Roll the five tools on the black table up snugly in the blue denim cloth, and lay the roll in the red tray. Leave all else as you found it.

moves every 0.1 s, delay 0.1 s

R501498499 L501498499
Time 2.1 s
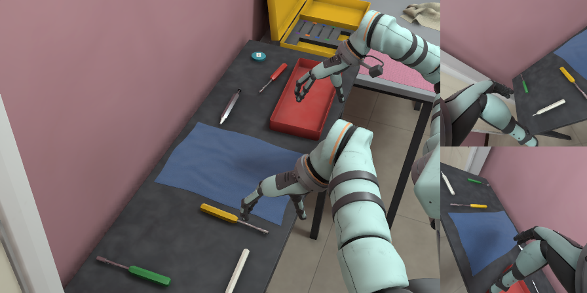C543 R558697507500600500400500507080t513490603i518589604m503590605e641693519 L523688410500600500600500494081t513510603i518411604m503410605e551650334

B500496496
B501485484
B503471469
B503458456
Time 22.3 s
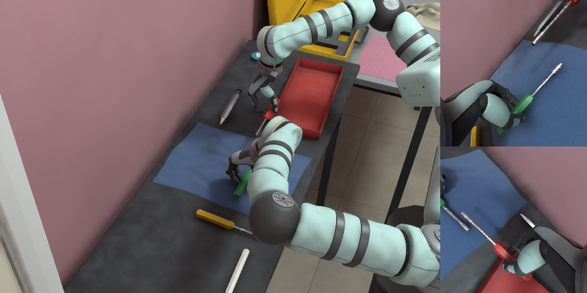C543 R532728534545587479421550536013t512525604i518549605m503551605e602667555 L514742484506600497590493457014t513475604i517448605m504449605e523682402

hold
Lt501487496i500508497m500506498
L501497499t500495499i500503499m500502499
Lt500501500i500499500m500499500
L501497499t500501500i500499500m500499500
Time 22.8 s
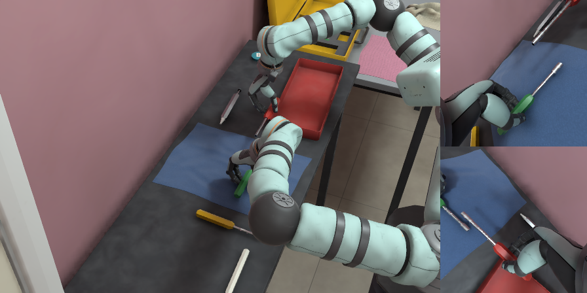C543 R532728535545587479421550536013t512525604i518549605m503551605e602667555 L514742484506600497590493456014t513475604i517448605m504448605e523681402

L501497499t500501500i500498500m500498500
L501496499t500502500i500498500m500498500
Rt502517495i499487495 L500492499t500505500i500495500m500493500
R500498497 L500485499t500511500i500489500m500488500
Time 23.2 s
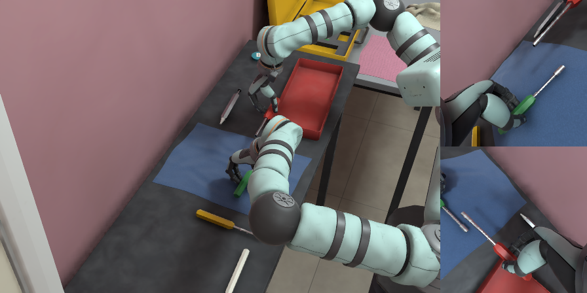C543 R532728534545587479421550536013t512525604i518549605m503551605e602667555 L514741484506600497590493456019t513477604i517446605m504446605e523681402

R494499484 L500475499t500511500i500487500m500487500
R487500469 L498468497500504500500
R481501457500501500500 L493474487501518500500
R478502450 L489486476502533500500t500502500
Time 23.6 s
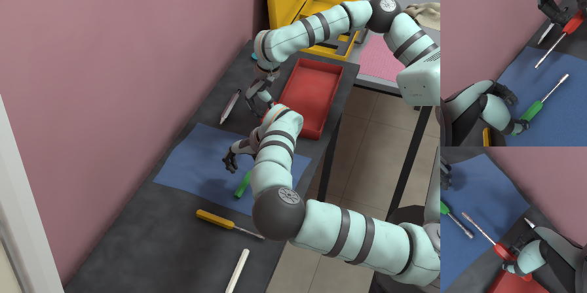C543 R529728528545587479421550536013t512524605i517549605m503551605e598667552 L514732484506600497589493454043t513488604i517433605m504433605e525677400

R477504448 L486496469502541500500
R480506453 L485501467502544500500
R487513469 L485503468502545501500
R494519484 L485504470503545501500
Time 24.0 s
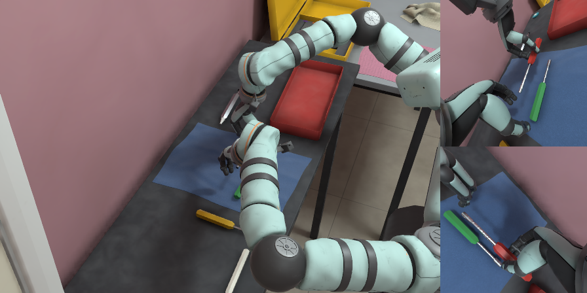C543 R519731506546586479422550537013t512524605i517549605m503551605e585668538 L508729472504600497549495413046t513490604i517432605m504431605e524686379

R499522495 L486504471502545500500
R501520499 L486503471502544501500
R502511501 L489503475502537501500
L492502480501529500500
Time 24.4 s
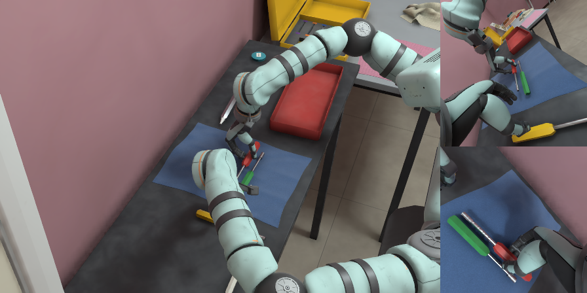C543 R517740502545586479422550537013t512524605i517549605m503551605e581673536 L501731458501600499484499401046t513490604i517432605m504431605e525696370

L497501489500517500500
hold
hold
hold
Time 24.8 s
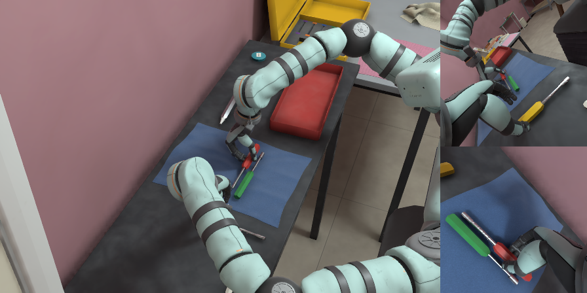C543 R517741502545587479422550537013t512524605i517549605m503551605e581673536 L499732453501600501457501410046t513490604i517432605m504431605e524699371

L501498500
hold
Rt501509498i500493498m500498499 L502502500t500494500i500505500m500505500
Rt499500500i500499500m500499500 L502509501500501500500
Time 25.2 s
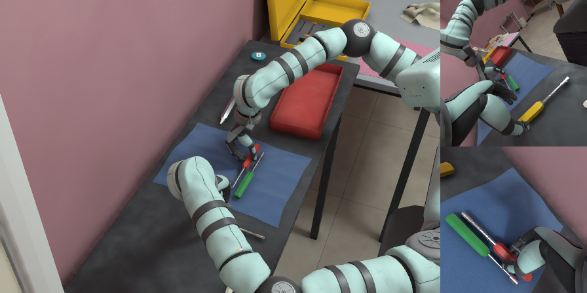C543 R517741502545587479422550537013t512524605i517549605m503551605e581673536 L498732453500600500458501409046t513490604i517432605m504431605e524699371

R501497500t500499500i500501500m500501500 L502515501500502500500i500505500m500505500
R501497500t500499500i500502500m500502500 L502518501t500496500i500504500m500505500
R502497500t500499500i500502500m500503500 L502518501t500496500i500504500m500505500
R502497500t500498500i500503500m500503500 L502514500t500496500i500504500m500505500
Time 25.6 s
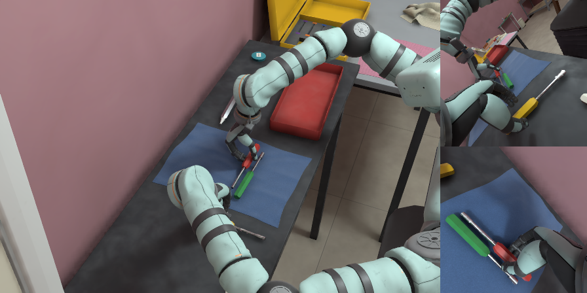C543 R517741502545587479422550537017t511522605i517551605m503552605e581673536 L499739453501600500456501410034t513484604i517437605m504437605e524702372

R501495501t501493500i500509500m500508500 L502508500t500496500i500504500m500505500
R499491501t501488500i500514500m500513500 L502502500t500496500i500504500m500505500
R498485505i500513500m500513500 Lt500496500i500504500m500505500
R500478511 Lt500496500i500504500m500505500
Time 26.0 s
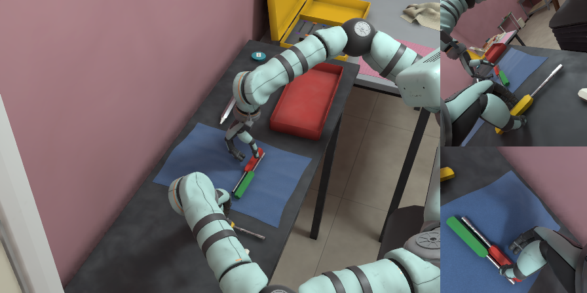C543 R516738502545587479422550537037t512513605i517563606m503563605e582672536 L499743453501600500456501410022t513479605i517443605m504445605e524705371

R501474515500501500500i501504500 Lt500496500i500504500m500505500
R503475516t501500500e504491500 Lt499496500i500504500m500506500
R503481512e503494500 Lt499501500i500504500m500500499
R502490505 Li500505500
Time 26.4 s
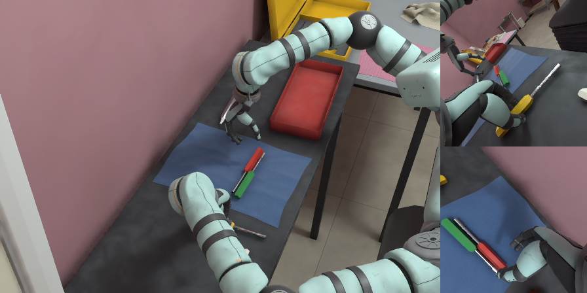C543 R516728509545587478422550538046t512510605i518569606m503569605e584668537 L499743453501600500456501410016t513477605i517447605m504449606e524705371

Lt500492498i500502499m500504498
Lt501484496i500505498m500507499
Lt502480494i500508497m500507498
R500498509501499503500 L501490500i500509497m500507497
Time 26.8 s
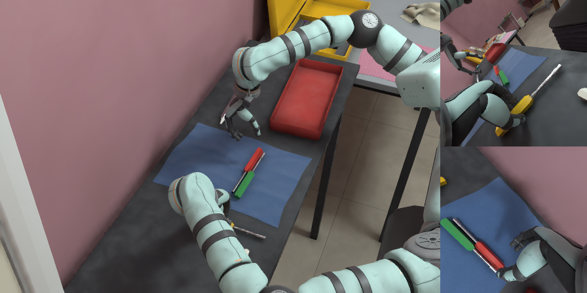C543 R516727509545586478422550538046t513510605i518569606m503569605e585668537 L499743453501600500456501410014t513476605i518449605m503449606e524705371

R498496523503498507500 L501475500m500508497
R496495537504498510500 L503466507497494500500
R495494548505497513500 L505466516493483498500
R494497554507497515500 L506475525490472497500e497474519
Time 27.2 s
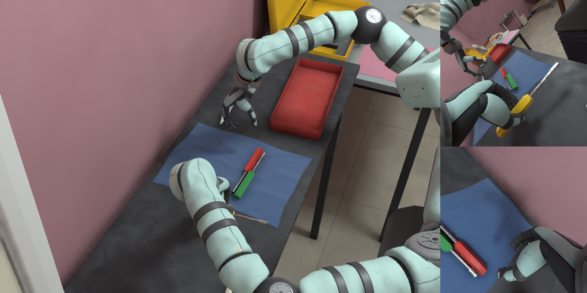C543 R514726521535592483416539537046t513510605i518569606m503569605e589668543 L499733455501600497463498407013t513475605i518449605m503450606e524700372

R493501555507497515500 L507487531487464496500e497474526
R493506553507496515500 L507495534486460495500e497477534
R493510552506497515500 L507498535486458496500e499476540
R495511546506497514500 L507499534485458496500
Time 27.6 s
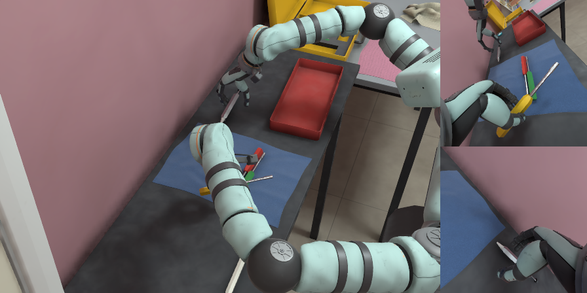C543 R509728545514599494408515535046t513510605i518569606m503569605e597672554 L502729468515597481516479404013t513475605i518449605m503450606e522689383

R496509537505498511500 L507499533485458496500
R498506523503499507500 L507501532486459496500
R500502509 L507504530487461496500
L506510524489468497500
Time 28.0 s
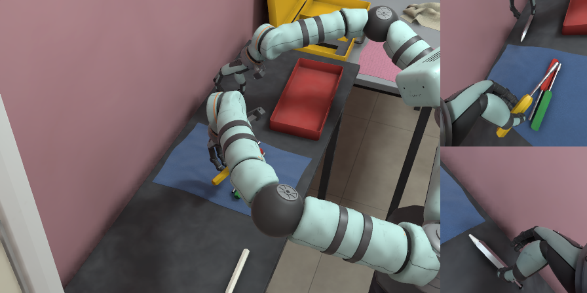C543 R507732560501600499406501533046t513510605i518569606m503569605e602678561 L505729483536590476565457438013t513475605i518449605m503450606e524678403

R500498498 L504518515493479499500
L502523507496489499500
L501523501
L501517498
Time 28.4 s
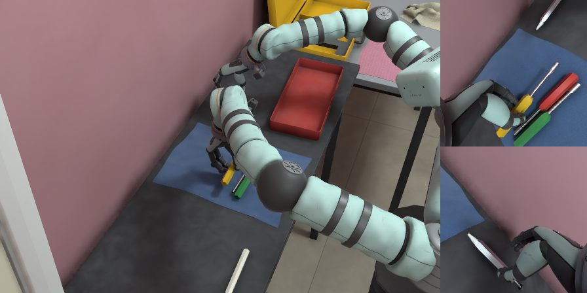C543 R506732560500600500406500533046t513510605i518569606m503569605e602678561 L506738489546586478578449463013t514475605i518449605m503450606e528679418

L501507498m501508496
hold
hold
hold
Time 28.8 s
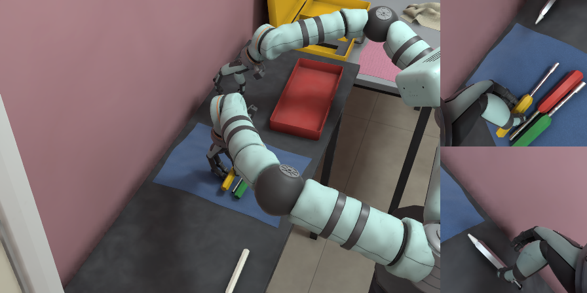C543 R507732560500600500406500533046t513510605i518569606m503569605e602678561 L506741489545586478578450463013t514475605i518449605m503450605e527681418

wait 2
R501498497 L501498498
hold
L500498498
R500498498 Lt500483495
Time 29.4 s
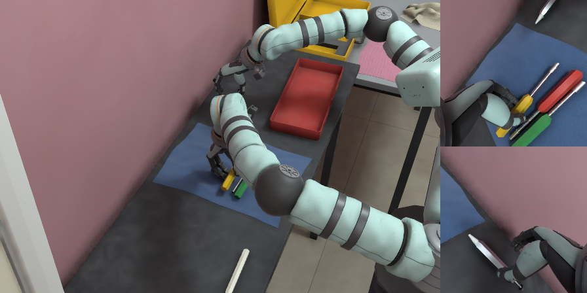C543 R506732560500600500406500533046t513510605i518569606m503569605e602678561 L506741489545586478578450463013t514475605i518449605m503450605e527681418

hold
R501499499t500503500i500497500m500497500 Lt500487496i499507497m500506497
R502505499500499501500t500505500i500495500m500495500 Lt500496499i500502499m500502499
R502512498i500495500m500495500e496506500 Lt500501500i500499500m500499500
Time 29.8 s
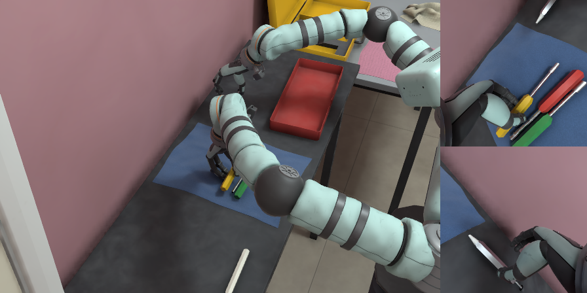C543 R506733559500600500406500533043t513512605i518567606m503568605e602678561 L506741489545586478578450463014t514476605i518449605m503450605e527681418

R501516498t500505500i500495500m500495500e493506498 L501497499t500501500i500498500m500499500
R501518498501499500500t500505500i500494500m500495500 Lt500501500i500498500m500498500
R501515498t500505500i500494500m500495500 L501496499t500502500i500498500m500498500
R501512498500500500500t500506500i500494500m500494500 L501496499t500505500i500495501m500493500
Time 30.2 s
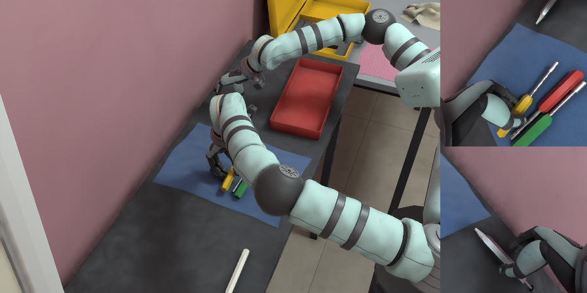C543 R506741559500600500405500532030t513517605i518560606m503561605e602680561 L506741489545586478578450463018t514478605i518446605m503447606e527681418

R501505499t500506500i500494500m500495500 L500493499t500510500i500490501m500488500
Rt500506500i500494500m500494500 L498488499t499512500i500487500m500486500
R502499499t500506500i500494500m500494500 L493481496t499508500
Rm500494500 L490476492
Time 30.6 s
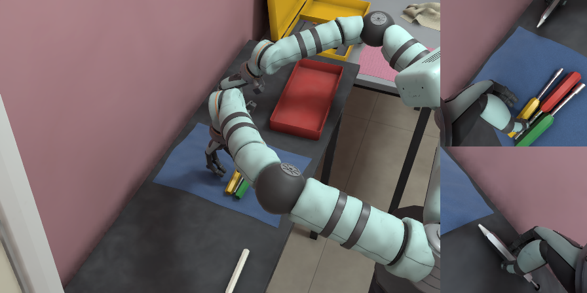C543 R506743559500600500405500532017t513524605i518554606m503554606e601681561 L505737489545586478578450463041t513488605i518435606m503434606e527680418

Rt500503499i500497499m500499499 L489475489i500498500
Rt500509497i499493497m501498498 L490477489e502493499
Rt501516495i499490497m501496498 L495485493e502495501
Rt502520493i499488496m500495498 L499494497e501500503
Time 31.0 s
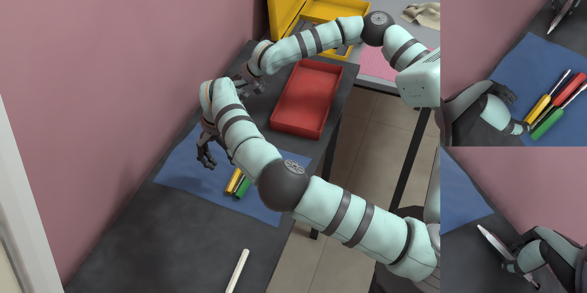C543 R506743559500600500405500532015t513524605i518552605m504553605e601681561 L500727485545587479578450463046t513490605i518432605m503431606e528676416

Rt502518494
R500498499m500494498 L501499499
R500495499 L501498496500500501500
R501483499 L503497482502499504500
